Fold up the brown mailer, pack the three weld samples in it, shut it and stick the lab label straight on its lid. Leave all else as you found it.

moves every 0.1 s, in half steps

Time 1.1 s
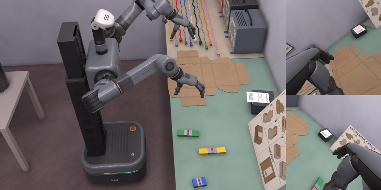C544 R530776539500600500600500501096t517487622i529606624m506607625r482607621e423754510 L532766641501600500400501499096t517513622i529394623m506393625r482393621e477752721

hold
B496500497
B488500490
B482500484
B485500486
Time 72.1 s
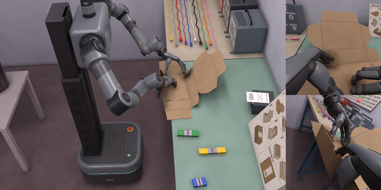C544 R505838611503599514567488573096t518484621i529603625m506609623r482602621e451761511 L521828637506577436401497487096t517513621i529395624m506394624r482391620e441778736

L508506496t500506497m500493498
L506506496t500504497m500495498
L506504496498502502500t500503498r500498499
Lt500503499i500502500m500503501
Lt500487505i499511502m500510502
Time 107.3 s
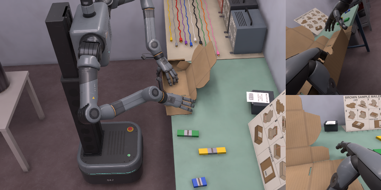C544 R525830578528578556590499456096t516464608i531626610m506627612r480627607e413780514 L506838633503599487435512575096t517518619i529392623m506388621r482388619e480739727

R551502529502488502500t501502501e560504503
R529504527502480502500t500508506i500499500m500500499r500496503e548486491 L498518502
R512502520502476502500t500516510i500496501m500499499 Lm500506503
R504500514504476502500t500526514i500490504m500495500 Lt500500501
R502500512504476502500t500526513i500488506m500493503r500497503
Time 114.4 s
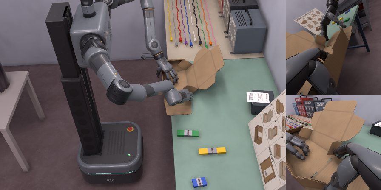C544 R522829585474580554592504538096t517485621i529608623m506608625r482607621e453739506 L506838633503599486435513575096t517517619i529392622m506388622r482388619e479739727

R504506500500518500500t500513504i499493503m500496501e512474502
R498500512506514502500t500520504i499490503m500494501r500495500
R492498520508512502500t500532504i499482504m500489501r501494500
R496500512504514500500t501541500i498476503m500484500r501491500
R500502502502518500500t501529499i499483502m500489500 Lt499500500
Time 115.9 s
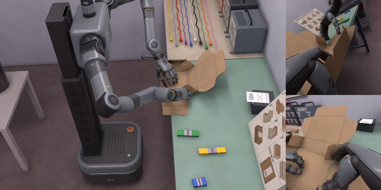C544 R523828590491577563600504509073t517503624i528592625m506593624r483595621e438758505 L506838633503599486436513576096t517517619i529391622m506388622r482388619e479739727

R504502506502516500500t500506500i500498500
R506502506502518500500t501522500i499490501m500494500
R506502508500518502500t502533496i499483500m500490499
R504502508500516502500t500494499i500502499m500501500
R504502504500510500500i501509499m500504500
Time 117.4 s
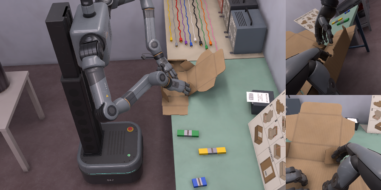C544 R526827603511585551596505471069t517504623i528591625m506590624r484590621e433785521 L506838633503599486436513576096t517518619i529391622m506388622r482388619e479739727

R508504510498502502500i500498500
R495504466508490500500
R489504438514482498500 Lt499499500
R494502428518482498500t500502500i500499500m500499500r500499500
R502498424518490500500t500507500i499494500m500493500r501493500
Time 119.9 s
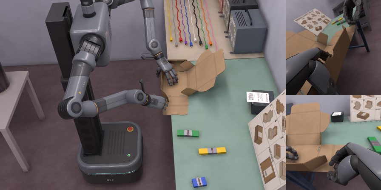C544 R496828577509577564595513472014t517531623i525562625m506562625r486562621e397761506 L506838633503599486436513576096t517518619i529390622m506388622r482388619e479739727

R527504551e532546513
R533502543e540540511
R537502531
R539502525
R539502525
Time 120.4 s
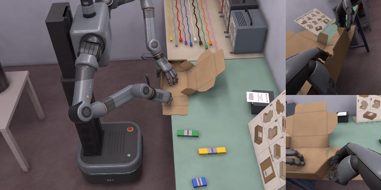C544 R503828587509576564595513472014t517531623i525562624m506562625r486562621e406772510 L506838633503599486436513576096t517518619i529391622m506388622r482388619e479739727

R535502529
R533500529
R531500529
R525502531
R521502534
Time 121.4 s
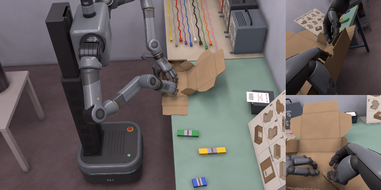C544 R512828604509577564595513472014t517532624i525562625m506562625r486562621e417786520 L506838633503599486436513576096t517517619i529391622m506388622r482388619e479739727

R507502470e497476478
R509502446t500499500
R503500436
R500496434502498500500t499493500i501506500m500506500r499506500
R504490430502496500500t499488500i501511500m500511500r499510500
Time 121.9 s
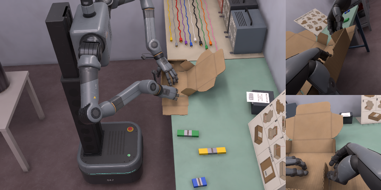C544 R512827591508576564595513472016t517530624i525563625m506563625r486563621e414777512 L506838633503599486436513576096t517518620i529391622m506388622r482388619e479739727

R518490430506488498500t500484500i501516500m500516500r499516500
R536490433514476496500t500487499i501513500m500513500 Lt499500499
R541488445514478496500r499509500
R529492463510488498500
R518496480506492500500
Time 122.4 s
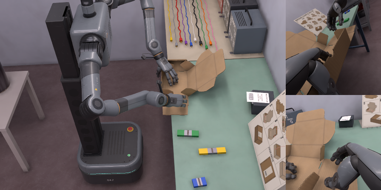C544 R518824577500570572599512488049t517514623i527580625m506580625r484580621e422756501 L506838633503599486436513576096t517518619i529390622m506388622r482388619e479739727

R516498486504492500500
R516500484504492500500
R516500486506492500500
R516500496506490500500
R516500490504492498500 Lt500500501
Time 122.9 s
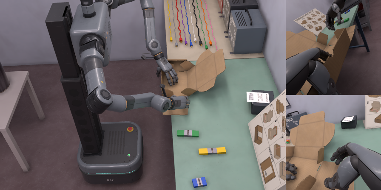C544 R521823574495566575599511497050t517514623i527580625m506580625r484581621e434743500 L506838633503599486436513576096t516518619i529390622m506388622r482388619e479739727

R527498475504496498500
R541498473506500500500 Li500499499
R556498479508498502500 Lt501499500i500499499
R556502489510498502500
R572502494514498502500 Li500496498
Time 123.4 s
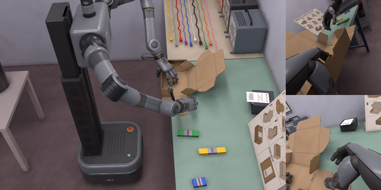C544 R532822569494561579599510500050t517514623i527580625m506580625r484581621e450732505 L506838633503599486436513576096t517517620i529393623m506388622r482388619e479739727

R592506496516500504500
R602508512518500504500
R595510530518500502500
R567508550512500500500
R532504565506502500500
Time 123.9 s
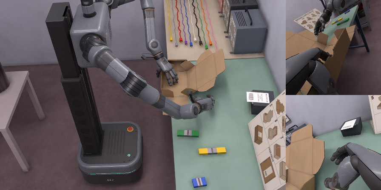C544 R555822575492548587599512503050t517514623i527580625m506580625r484581621e469740517 L506838633503599486436513576096t518517619i529392623m506388622r482388619e479739727

R501494556 Lt499500500m500508504
R485480536
R474468517
R464464507 Lm500508503
R460466503
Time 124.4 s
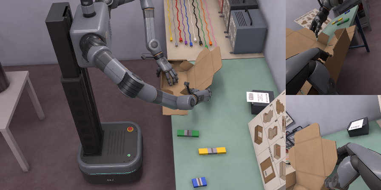C544 R550816584493547588599512502050t517514623i527580625m506580625r484581621e465738513 L506838633504599486436513576096t517517619i529392623m506388623r482388619e479739727

R458468503
R482484498
R514508492 Lm500507502
R530524479
R525524465
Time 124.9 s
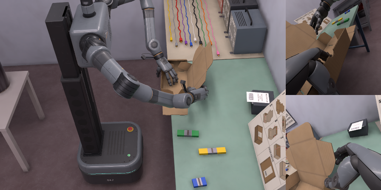C544 R547813583493547588599512502050t517514623i527580625m506580625r484581621e462736511 L506838633503599486436513576096t517517619i529392623m506388622r482388619e479739727

R515520448 Lt500500499
R504518432
R501512446
R501506476
hold
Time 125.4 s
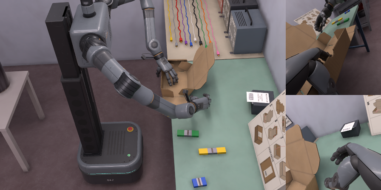C544 R548817570493547588599512502050t517514623i527580625m506580625r484581621e462736511 L506838633503599486436513576096t517518618i529392623m506388622r482388619e479739727

hold
R474512511502490490500 L502520506506512510500t499501501
R446520521505480478500 L506520510506520510500t499502500
R433524524507476472500e482526490 L504520508506514510500
R435522524507476472500e486522494
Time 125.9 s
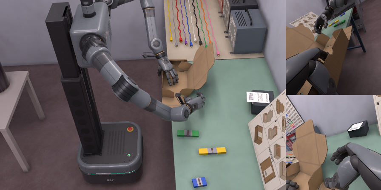C544 R538820574489546588599498514050t517514623i527580625m506580625r484581621e459739510 L507838634502599486443513581096t517519619i529392623m506388622r482388619e478739728

R436520521509480470500
R436516517511484468500
R438512515511488468500
R440508513509490466500
R444508511509494466500
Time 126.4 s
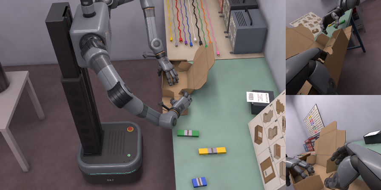C544 R521823579490543590590466526050t517514623i527580625m506580625r484581621e453746507 L507838634502599486443513581096t517519618i529392623m506388622r482388619e478739728

R448506509511498466500
R454504507511502466500
R456504505509504466500e480520496 Lm500506503
R462504503507508466500e480518496
R466504501507512466500e480522498
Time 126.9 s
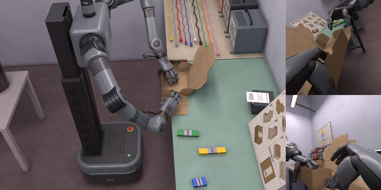C544 R509823581503537593576439522050t517514623i527580625m506580625r484581621e446752506 L507838634502599486443513581096t516519618i529392623m506388622r482388619e478739729

R470502499505514466500
R474504497503516468500 Lt500501500
R476506495501518470500
R478506495501520470500
R482506492499522470500
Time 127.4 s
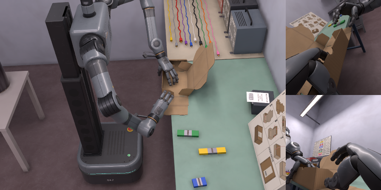C544 R500824580530529591554416509050t517514623i527580625m506580625r484581621e440758505 L507838634502599486443513581096t517520618i529392623m506388622r482388619e478739729

R484508490497524472500 Lt500499500
R484510488495526474500
R484510488495526476500
R486510486493526476500
R486510486491528476500
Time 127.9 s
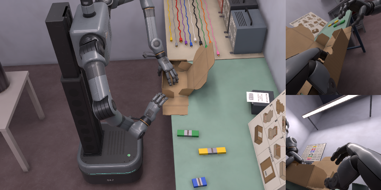C544 R496825576557521579532405503050t517514623i527580625m506580625r484581621e433764506 L507838634502599486443513581096t517519619i529392623m506388622r482388619e478739729

R484512484491528478500
R484514482490528480500e484516504
R486512480488530480500
R484512480488530482500
R482514480486530484500
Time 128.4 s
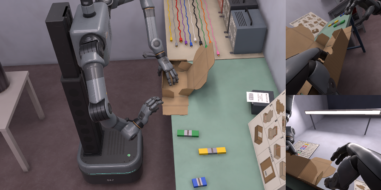C544 R492828571580515558514401507050t517514623i527580625m506580625r484581621e428768507 L507838634502599486443513581096t517519619i529392623m506388622r482388619e478739729

R479516478484530484500
R479516478482528484500
R479516478482528486500
R481520478486530488500 Lt500501500
R488532482490530488500
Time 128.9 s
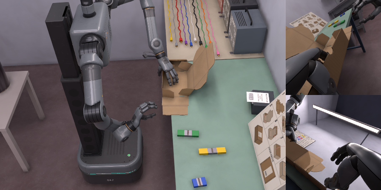C544 R486832564594510532503402520050t517514623i527580625m506580625r484581621e421772509 L507838634502599486443513581096t517520619i529392623m506388622r482388619e478739729

R504564498502530490500
R520590512516530494500e488606590
R534590517520526496500e485604608
R542576515516522498500e489584608 Lt500499500
R554544507508516500500e504550576
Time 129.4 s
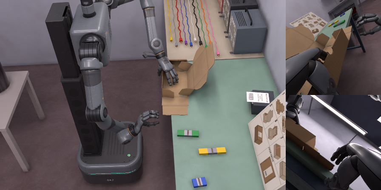C544 R491851565600500508499400510050t517514623i527580625m506580625r484581621e418796532 L507838634502599486443513581096t517520619i529392623m506388622r482388619e478739729

R564512499502510502500e517518532
R558482495498504502500 Lm500507502
R542460497496500502500
R526434501490496504500
R510420508486492504500
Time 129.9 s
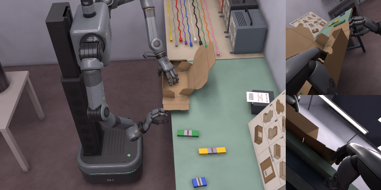C544 R503844565600502505501401512050t517514623i527580625m506580625r484581621e419793528 L507838634502599486443512581096t517519619i529392623m506387621r482388619e478739728

R506422514484488504500m500501500 Lm500508503
R508430520484482504500e501440438
R512448518484474506500 Lm500510504
R512464514486472508500i500502500 Lt498500500m500511504
R508482508492480506500i500502500
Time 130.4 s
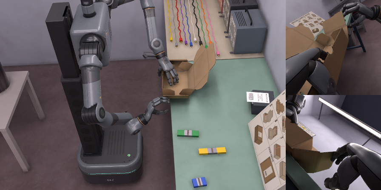C544 R505829569598508520503404526050t517513623i526579625m506581625r484581621e418778512 L507838634502599487442512581096t517519619i529391622m506386621r482388619e478739728

Lm500511503
Ri500502501
Lm500512503
Ri500502500
R504498502498498500500
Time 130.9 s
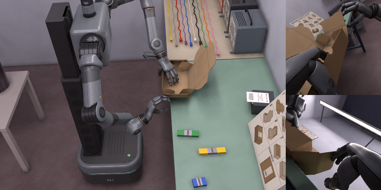C544 R505827570596510525503404529051t517513623i527580625m506581625r484581621e419776511 L508838634502599486443513581096t516520619i529391622m506387621r482388619e478739728

R512486508492488504500 Lm500512504
R520474514486476510500
R535470521482470512500 Lt501500500m500513504
R547470527480470514500
R553470535478472515500
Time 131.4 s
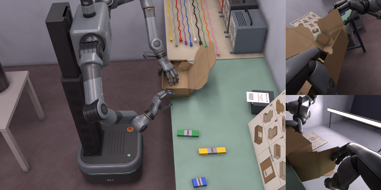C544 R510822575589520540503408540051t517513623i527581625m506581625r484581621e424766506 L508838634503599486443513581096t517520619i529391622m506387622r482388619e478739728

R555472541476476515500
R553474547474480513500 L496518502506502510500m500513503
R547478551476484511500t500497501i500503500m500503500r500502500 Lt499500500m500514503
R531486549482492508500i500504500e526490501
R517498546488498504500r500502500e516506506
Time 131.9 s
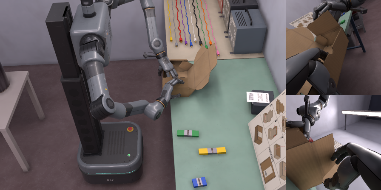C544 R523815588577541549505420560055t516511624i527582625m506583625r484582621e433760504 L508838634502599486443513581096t517520619i529391622m506387622r482388619e478739729

R505512544488500502500t500498500i500505500m500502500r500503500e508516508 L494518502
R499522540486500502500i501506500
R499518524 Lm500514504
R500510510496500500500
Lt500499500
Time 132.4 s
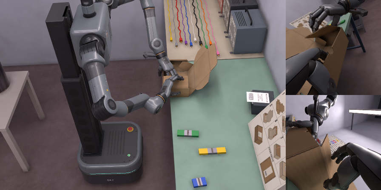C544 R523818596577545545505425566060t516509624i527587625m506584625r484585621e434763506 L508838634502599486443513581096t517520619i529392622m506387622r482388619e478739728

Ri500501500
R504502498498498500500t500496500i500503500m500503500r500503500
R508498496488492494500t500491500i501509500m500509500r499508500
R514496492476484491500t500489500i501513499m500511500r499510500 Lm500515503
R516494492472480489500i501512499 Lt499501500
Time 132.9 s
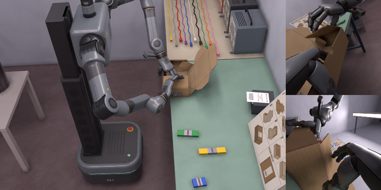C544 R524818595576546545500430571071t516504624i528592625m506590625r484590621e436760505 L508838634502599486443513581096t517519619i529391622m506387622r482388619e478739728

R516494490470480487500i501508499
R516494492470480487500
R516494492470480489500t501496500i500504499m500504500r500504500
R516496492474480489500t501491499i500505499m500509500r499509500
R518498494480480488500t501487496i501512496m500514498r499513498
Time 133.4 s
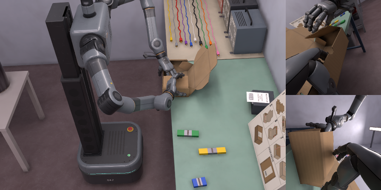C544 R528816592574550546476455586092t517494624i529606623m506599625r483599621e443751504 L508838634502599486443513581096t516520619i529391622m506388622r482388619e478739728

R520502496488480490500t500483493i502517492m500517495r498516495 Lm500515504
R520502498494480494500t500482492i503523486m500514493r499513494
R520504500498482494500t500484490i503522482m500518488r498518488 Lt500499500
R522504501500482494500t500487491i502519481m500514489r499512491
R522504501500480494500i502513483m500510492r499508493
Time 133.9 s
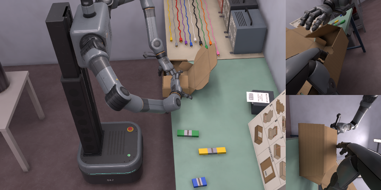C544 R532816592568547556458462583096t517469612i532634604m506625613r480623610e452749507 L508838634502599486443513581096t516519619i529391622m506387622r482388619e478739728

R522504501498480494500t500496496i501504492r499505496 Lm500516503
R522506501498482494500i500498499
R522504499498482494500i500497502
R522504499498482494500i499496504 Lt500501500
R522506501498482494500i499494506
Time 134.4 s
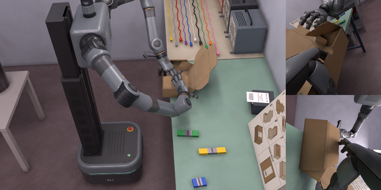C544 R537816592559544567442466574096t517465608i533640595m506629609r480628606e461750513 L508838634502599486443513581096t517519619i529391622m506388622r482388619e478739728

R524506501498482494500i499492508e539504529
R524506501498482492500t500502501i499491509m500498502r500497502
R522506501498482492500t500504503i499492508m500495504r501495504
R518506504498482494500t500504504
R516502506498480494500t500502501i499494505m500500499 Lm500516504
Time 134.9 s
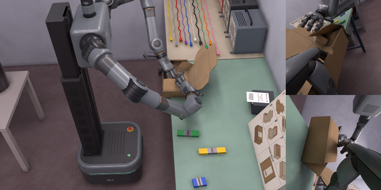C544 R541817594549542577428470562096t517468610i532633603m506625613r480624609e470752521 L508838634502599486443513581096t517520618i529391622m506388622r482388619e478739728

R512500508498480494500t500510506i499489509m500498501
R510500510496480496500t499520510i499484511m500494502 Lt500499500
R508500512496478496500t499522511i499484510m500492504
R508498514498478494500t499515506i500489506m500495502r500497503 Lm500517503
R508498516498480494500t499506502i500495503
